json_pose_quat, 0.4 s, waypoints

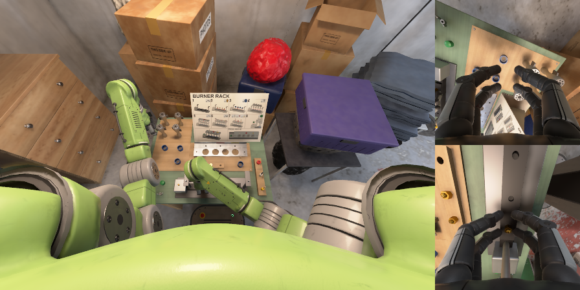R 266 75 54, 0 0 -100, -99 -10 0, 11, tips 19 -13 145, 18 14 145, -18 18 146, -18 -18 145. L 510 341 189, 0 0 -100, 94 34 0, 22, tips 18 19 146, 18 -19 146, -18 -19 146, -18 19 146. Base. Head 0 62. Camera 97 1 811, 47 0 -88, 0 -100 0
{"right": {"position": [0.266, 0.075, 0.054], "rotation": [0.001, 0.743, -0.670, -0.002], "gripper": 0.011, "thumb": [0.019, -0.013, 0.145], "index": [0.018, 0.014, 0.145], "middle": [-0.018, 0.018, 0.146], "ring": [-0.018, -0.018, 0.145]}, "left": {"position": [0.510, 0.341, 0.189], "rotation": [0.002, 0.577, 0.817, 0.001], "gripper": 0.022, "thumb": [0.018, 0.019, 0.146], "index": [0.018, -0.019, 0.146], "middle": [-0.018, -0.019, 0.146], "ring": [-0.018, 0.019, 0.146]}, "base": [0.000, 0.000, 0.000], "head": [-0.002, 1.083]}

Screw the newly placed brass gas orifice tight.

{"right": {"position": [0.278, 0.082, 0.053], "rotation": [0.001, 0.951, -0.309, -0.001], "gripper": 0.020, "thumb": [0.019, -0.018, 0.146], "index": [0.018, 0.018, 0.146], "ring": [-0.018, -0.018, 0.146]}}
